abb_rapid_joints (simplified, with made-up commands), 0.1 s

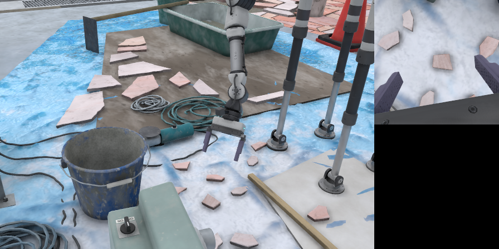R joints -111 -53 27 85 -34 -19 -87, 559 20 194, 48 36 -80, 59 -81 -1, 110. Torso joints 427. Camera 1178 951 917, -40 -78 -48, -90 44 3
MoveAbsJ [-111.3,-53.3,26.8,85.1,-34.1,-19.0,-86.8], v10, fine, tool0;
g_MoveTo 110.0;
Set_torso [426.9];

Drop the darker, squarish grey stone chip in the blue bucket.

MoveAbsJ [-111.5,-54.0,26.6,86.1,-33.5,-19.5,-86.9], v200, fine, tool0;
Set_torso [402.5];
